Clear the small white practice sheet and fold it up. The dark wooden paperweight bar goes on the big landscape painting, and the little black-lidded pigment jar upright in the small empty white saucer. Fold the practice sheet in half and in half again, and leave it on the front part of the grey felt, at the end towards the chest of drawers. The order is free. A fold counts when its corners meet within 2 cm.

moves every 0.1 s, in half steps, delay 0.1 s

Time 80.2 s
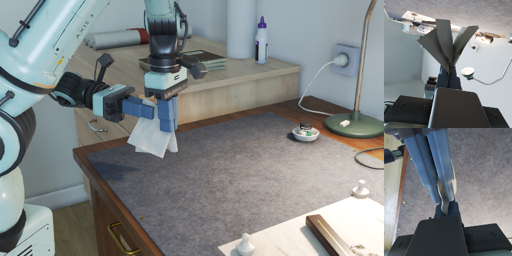C522 R480589472500600500548500588006e473494408 L474579476588510453548500588034e360533494

hold
L498502502500500500530
L494500504
L483500509
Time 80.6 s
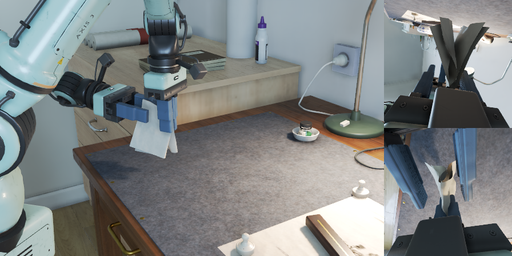C522 R480589472500600500548500588006e473494408 L474580476588511453547500588070e360533494

L471496516
L454494525
L435492531
L419486536502502504500
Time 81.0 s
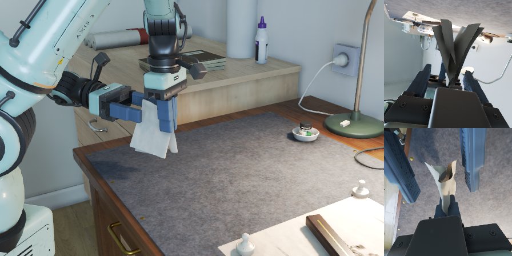C522 R480589472500600500548500588006e473494408 L469579478588511453547500588070e355531494

L407480537505500510500
L401470533509500517500
L400464528512500523500
L398462526514500527500
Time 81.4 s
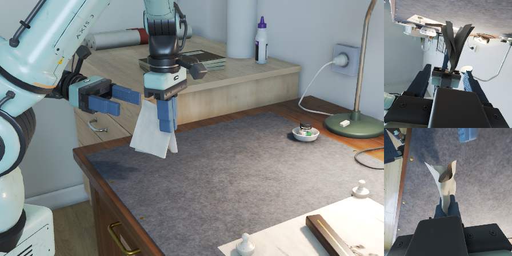C522 R480589472500600500548500588006e473494408 L455576484587516453547500588070e345520491

L398462526514502527500
L406464525514502525500
L420470520510500521500
L445478514509500517500
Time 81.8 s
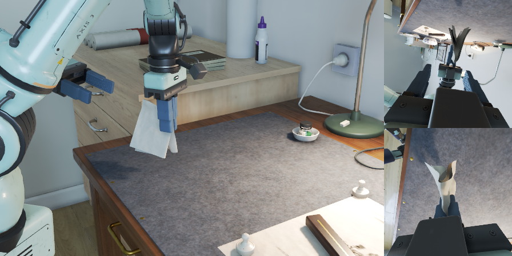C522 R480589472500600500548500588006e473494408 L440570487583532455548500588070e338506483

L467488508
hold
hold
hold
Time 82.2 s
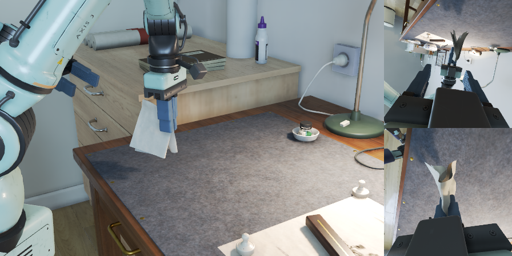C522 R480589472500600500548500588006e473494408 L435568489582538456547500588070e336503480

hold
R506502502504504494500
R515502507513510489500
R527506514522520478500
R540506521533528468500
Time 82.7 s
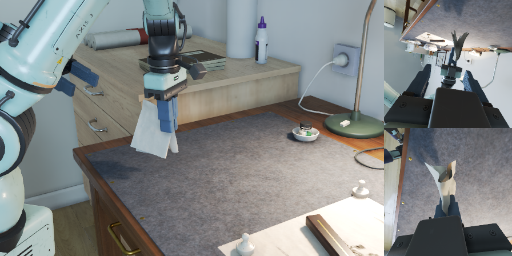C522 R482589473504600503550495586006e471492407 L435568489581538456547500588070e336503480

R548506526539534459500
R552504528544536455500
R552502528546536453500
R550502528546536455500
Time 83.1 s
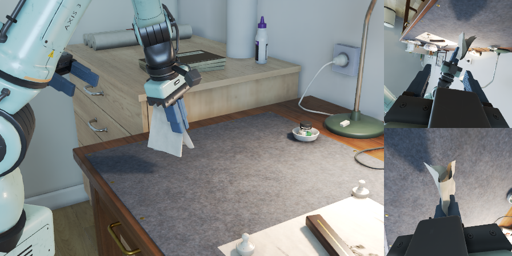C522 R489591477527594520560468573006e466488407 L435568489581538456548500588070e336503480

R550502526546536455500
R550500528548536454500e544536521
R546500526550536452500
R542502525552534450500
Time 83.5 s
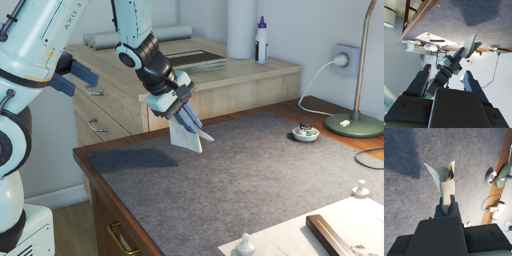C522 R497592480552579531561439551006e470492410 L435568489581538456547500588070e336503480

R533512521550524446500
R521526516547514441500
R501538508540504443500
R486542499534500448500
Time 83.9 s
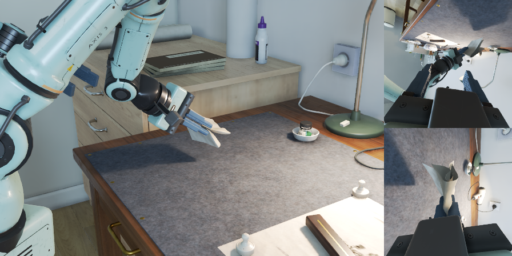C522 R502594482576552539545415526006e484509420 L435568489582538456547500588070e336503480

R467546487523498464500
R454548478e517592569
R444550472502500498500e495552560
R442550469493500512500e482518547
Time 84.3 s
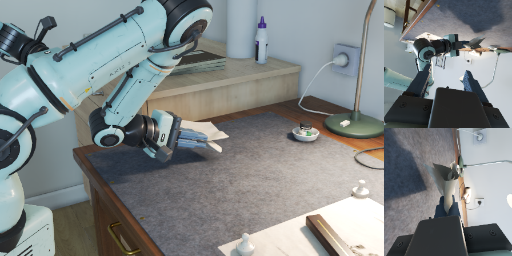C522 R497602481583532545528405515006e488525431 L435568489581538456547500588070e336503480

R446548470486500527500e480490521
R450546472479500537500
R460540479479500539500
R467532483481500535500
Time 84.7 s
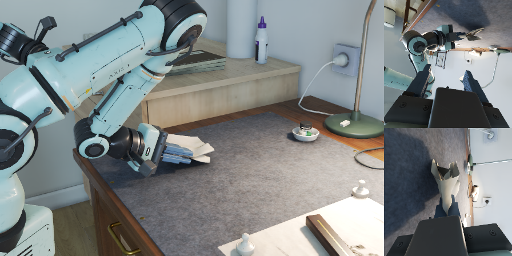C522 R489609476578546543540411522006e486522432 L435568489581538456548500588070e336503480

R481522490488502525500
hold
hold
R498500500498500502500
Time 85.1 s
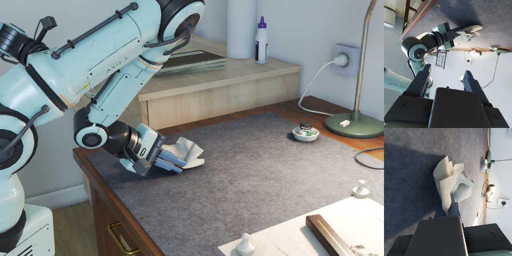C522 R486612475572558539551419527006e485519430 L435568489581538456548500588070e336503480

R500500500
hold
hold
R506494502498500506509
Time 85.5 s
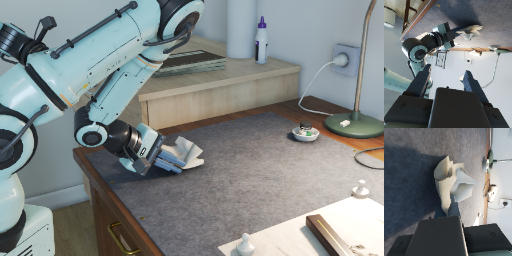C522 R486612474571559538552419528006e485519430 L435568489581538456547500588070e336503480

R510488505495500512529
R515484507488500519500
R512494505484500531521
R516490505479500537500
